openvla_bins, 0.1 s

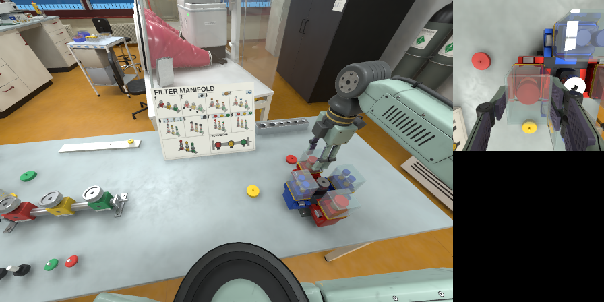R 286 20 517, 1 69 72, 15 71 -69, 52. Base. Head 11 46. Camera 548, 0 -70 -72

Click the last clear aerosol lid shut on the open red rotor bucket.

128 130 130 128 128 128 91 128 128 128 128 128
